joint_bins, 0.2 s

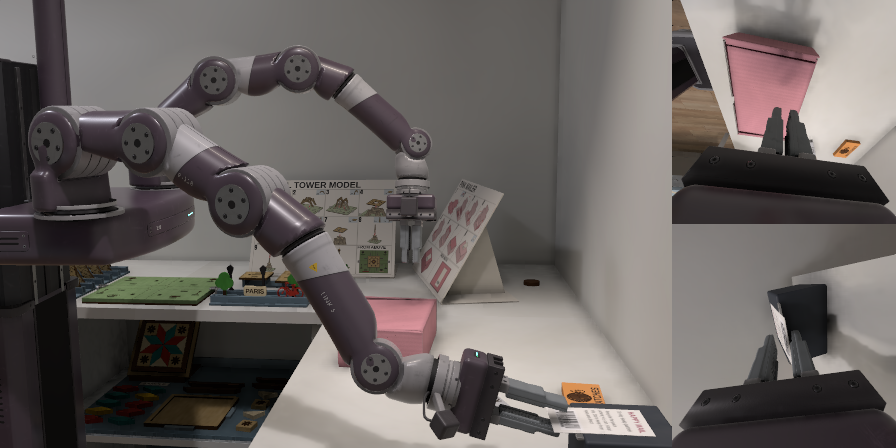R joints 19 90 16 39 -22 -44 -78, 733 -362 842, 97 -6 -24, -24 1 -97, 22. L joints 5 49 22 60 16 52 -114, 562 185 933, -3 -23 -97, 99 -15 1, 10. Torso joints 758. Base. Camera 556 -1229 1208, -10 98 -15, 100 10 -2

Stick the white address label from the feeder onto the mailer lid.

128 128 128 128 127 128 128 1 128 128 128 128 128 128 128 27 128 128 128 128
